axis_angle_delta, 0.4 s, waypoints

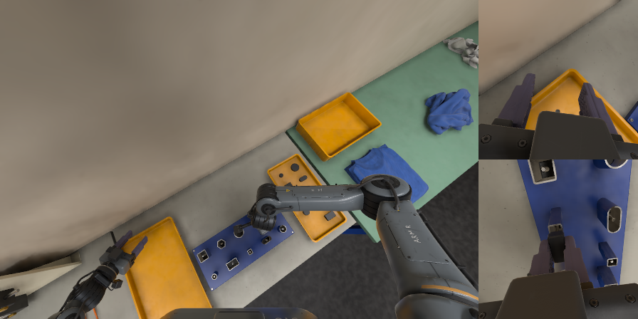R 258 -75 142, 1 1 -100, -85 -53 -1, 19. L 194 405 170, 75 -25 -62, -31 -95 0, 59. Base. Head 0 69. Camera 216 0 971, 36 0 -93, 0 -100 0

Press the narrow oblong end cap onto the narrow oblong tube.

right position: 0.1 0.1 -0.4; rotation: -0.66 -0.23 -0.72 0.2; gripper: 0.0
left position: 0.0 0.0 0.0
base: 0.0 0.0 0.0
